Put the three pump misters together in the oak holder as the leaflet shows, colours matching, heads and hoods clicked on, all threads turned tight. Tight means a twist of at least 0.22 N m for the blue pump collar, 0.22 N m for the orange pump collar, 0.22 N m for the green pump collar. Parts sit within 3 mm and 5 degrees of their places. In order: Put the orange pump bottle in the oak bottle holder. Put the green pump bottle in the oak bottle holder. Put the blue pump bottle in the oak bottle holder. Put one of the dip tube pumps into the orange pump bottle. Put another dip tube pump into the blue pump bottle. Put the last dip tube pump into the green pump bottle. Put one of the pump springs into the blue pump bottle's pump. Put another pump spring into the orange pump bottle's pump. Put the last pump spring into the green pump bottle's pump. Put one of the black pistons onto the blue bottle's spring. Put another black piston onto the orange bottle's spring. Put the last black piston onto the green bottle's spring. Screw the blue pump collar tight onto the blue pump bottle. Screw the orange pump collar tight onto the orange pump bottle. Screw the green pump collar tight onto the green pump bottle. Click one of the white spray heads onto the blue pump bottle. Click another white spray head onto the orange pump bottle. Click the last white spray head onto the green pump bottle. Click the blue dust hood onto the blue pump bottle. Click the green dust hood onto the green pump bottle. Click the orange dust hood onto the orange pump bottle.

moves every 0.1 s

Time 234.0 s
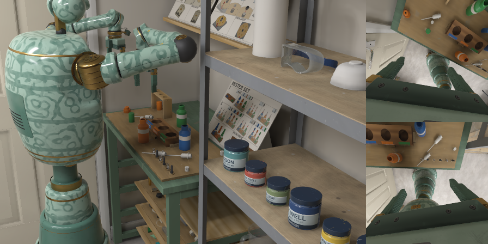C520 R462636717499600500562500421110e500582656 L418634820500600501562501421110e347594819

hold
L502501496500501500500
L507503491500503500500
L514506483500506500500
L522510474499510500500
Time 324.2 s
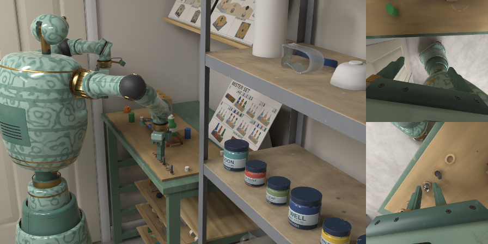C520 R477710709500600500525500597027e455615653 L409662787500600500514500401110e354617834

hold
R499500500500500500479
hold
hold
hold
hold
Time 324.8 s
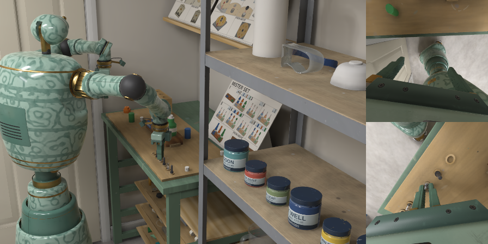C520 R476710709500600500525500597011e455615653 L409662787500600500514500401110e354617834

hold
R500492500
R500484501
R500473506
R500464514
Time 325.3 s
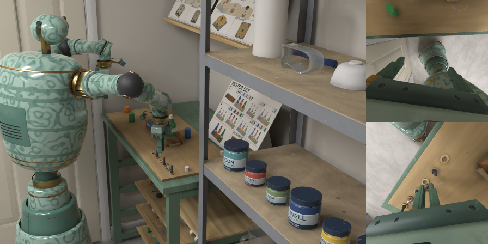C520 R477701711500600500525500597011e453613652 L409662787500600500514500401110e354617834

R499464526499500500500
R499470537
R499477544
R500481548
R500483549
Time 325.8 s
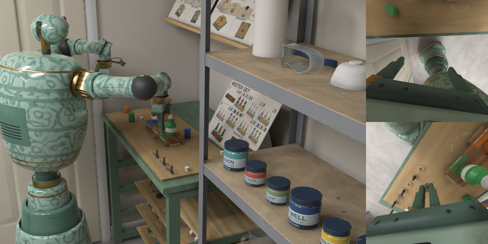C520 R477687733500600499525500597011e464618661 L409662787500600500514500401110e355617834

R499483549
R499483549
R500483549500499499500
R500483550e523529555
R500482550e518520557
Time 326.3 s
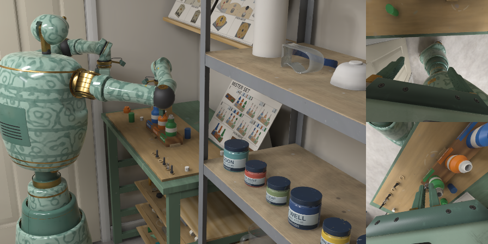C520 R477678760500600500525500597011e480635687 L409662787500600500514500401110e355617834

R499482549e513510556
R499485547500500499500e508504553
R499489541
R499494533
R500501520
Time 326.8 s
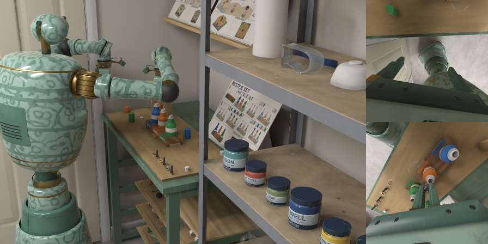C520 R476672783500600499525501597011e484637714 L409662787500600500514500401110e354617834

R500505509e500498507
R500504503
hold
hold
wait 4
R500500499
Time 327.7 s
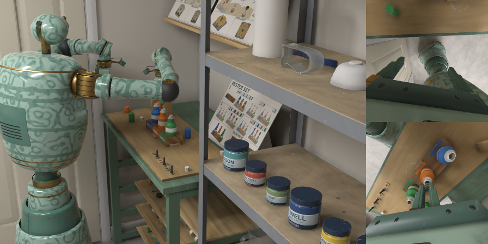C520 R476674784500600500525500597011e484637716 L409662787500600500514500401110e354617834

hold
R499499499
hold
hold
R500500500
R501501501
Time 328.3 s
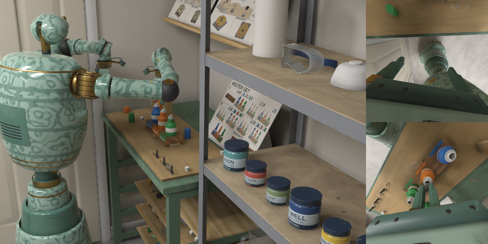C520 R476674784500600500525500597011e484637715 L409662787500600500514500401110e354617834

R500503501
R499504500
R499504500
R500503500
R500504500
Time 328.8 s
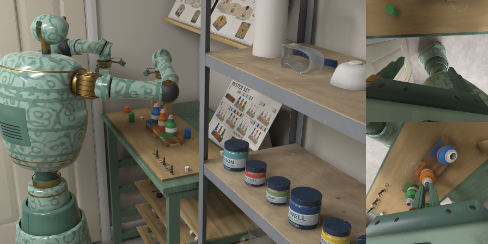C520 R476676784500600500525500597011e484638715 L409662787500600500514500401110e354617834

R500504499
R499503499
R499502500
R500501500
R500502500
R500503500
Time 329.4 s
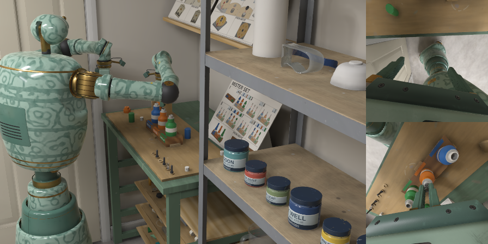C520 R476677784500600500525500597011e484639715 L409662787500600500514500401110e354617834

R500500500
hold
hold
hold
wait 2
R500497500
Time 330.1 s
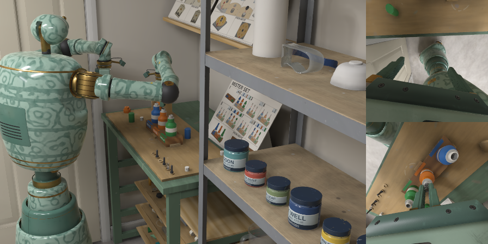C520 R477677784500600500525500597011e484639715 L409662787500600500514500401110e354617834

R500494499
hold
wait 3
R500500500
R500501500
R500502500
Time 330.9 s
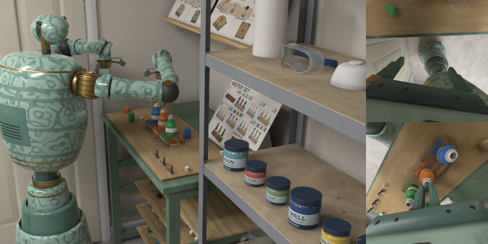C520 R477676784500600500525500597011e484638715 L409662787500600500514500401110e354617834

R500503500
R500503500
R499502500
R499501500
R500501500
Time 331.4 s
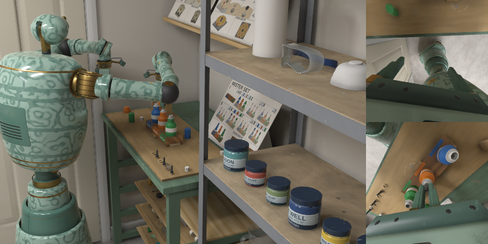C520 R477678784500600500525500597011e484639715 L409662787500600500514500401110e354617834

R500502500
R499503500
R499504500
R500504499
R500503499
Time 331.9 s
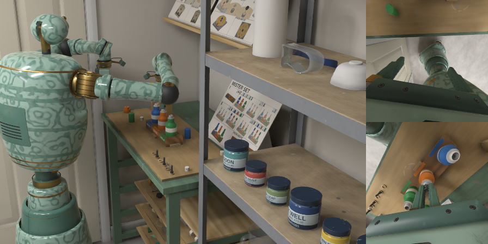C520 R477680784500600500525500597011e484640715 L409662787500600500514500401110e354617834

R499503500
R499502500
hold
hold
R500499499500500501511
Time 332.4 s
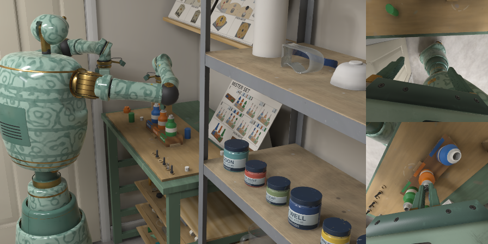C520 R477681784500600500525500597011e484640715 L409662787500600500514500401110e354617834

hold
hold
hold
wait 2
R500492500
R500484497500500499506
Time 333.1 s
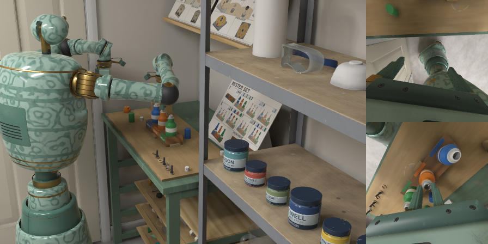C520 R477680784499600500525500597022e484640715 L409662787500600500514500401110e354617834

R500476486
R502474472
R503489459
R504508451
R504517448500500501500
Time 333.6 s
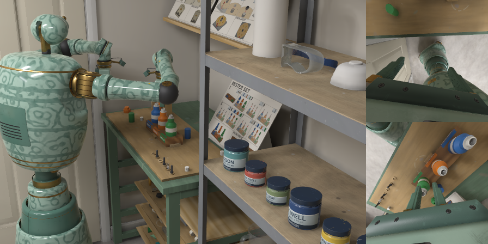C520 R478673767501600500525500597028e483635698 L409662787500600500514500401110e354617834

R503518448
R503518449
R504519449
R504519449500500501500
R504518449e468477458
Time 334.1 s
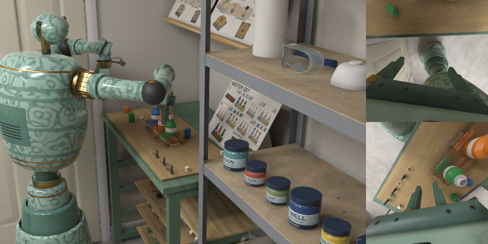C520 R481683739500600500525500597028e470624668 L409662787500600500514500401110e354617834

R504518449e466479462
R504518449500501500500e466481468
R504518450
R504518450
R504518450500500500500
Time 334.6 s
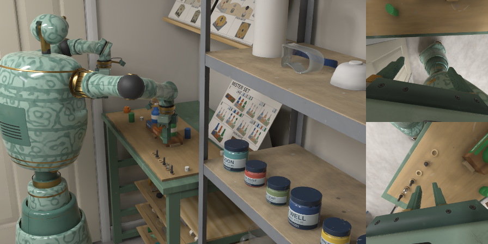C520 R483694710500600500525500597028e452614651 L409662787500600500514500401110e354617834

R504518452
R504518459e480497489
R503518468e487503492
R502515481
R501511491
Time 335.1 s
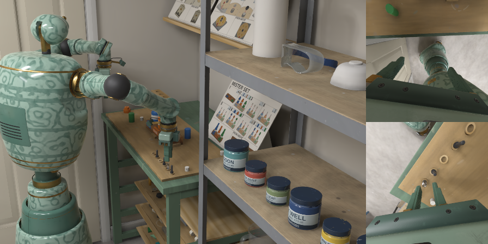C520 R485703690500600500525500597028e442613645 L409662787500600500514500401110e354617834

R500506497
hold
hold
R499504500
R499509499
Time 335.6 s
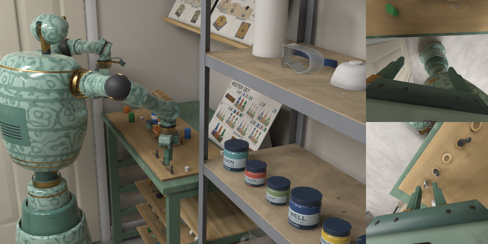C520 R485706689500600500525500597028e443613645 L409662787500600500514500401110e354617834

R499510499
R499508500
R499504500
hold
hold
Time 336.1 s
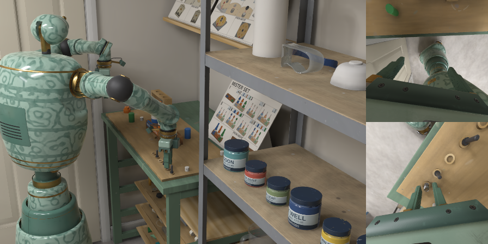C520 R485710689500600500525500597028e444614646 L409662787500600500514500401110e354617834

R499500500500501499479
hold
R500499500500500500500
hold
hold
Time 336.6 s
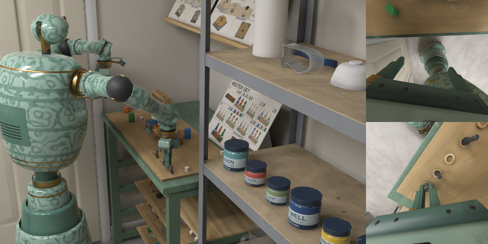C520 R485710689500600500525500597011e444614646 L409662787500600500514500401110e354617834

hold
R499493500
R500485501
R500474505
R500464512
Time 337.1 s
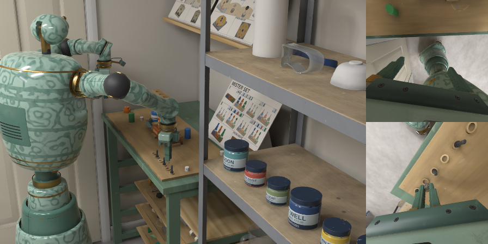C520 R485701691501600500525500597011e442611645 L409662787500600500514500401110e354617834

R499464524e502495503
R500469535
R501476543
R500481546
R500482547500499501500
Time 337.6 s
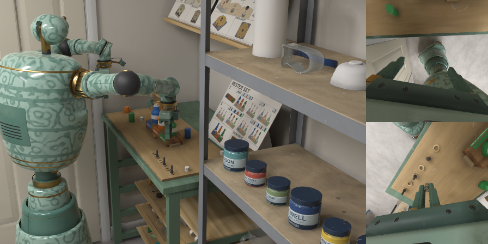C520 R485686712501600499525500597011e450611650 L409662787500600500514500401110e355617834

R500482547
R500483547
R500483547
R501483547
R501483547
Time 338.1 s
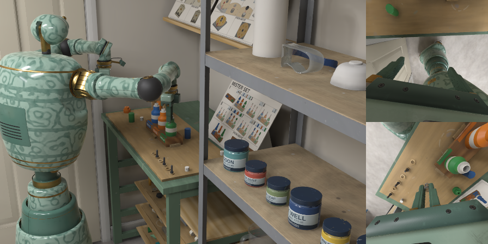C520 R486677739500600500525500597011e469621666 L409662787500600500514500401110e354617834

R501483547
R501484545500499499500
R501489539
R500494532e512515536
R500500520
